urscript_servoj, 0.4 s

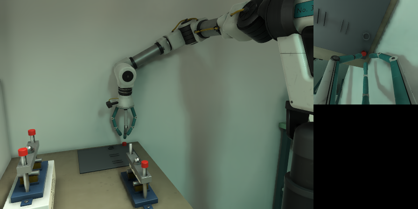R joints 26 93 -54 88 -99 61 -80, 349 -649 55, -1 -20 -98, -15 -97 20, 26, tips 0 -20 200, 16 9 200, -17 10 199. Torso joints 439. Base. Camera 582 363 416, -36 -91 -21, -93 36 0
servoj([0.4552, 1.6249, -0.9487, 1.5337, -1.7354, 1.0710, -1.3968])
rq_move(217)
set_thumb([0.000, -0.020, 0.200])
set_index([0.016, 0.009, 0.200])
set_middle([-0.017, 0.010, 0.199])
set_torso([0.439])
set_base([0.000, 0.000, 0.0000])

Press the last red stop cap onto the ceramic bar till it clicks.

servoj([0.4468, 1.5970, -0.9549, 1.5113, -1.7549, 1.0547, -1.3934])
set_thumb([0.000, -0.019, 0.200])
set_index([0.017, 0.009, 0.200])
set_base([0.000, 0.000, 0.0001])
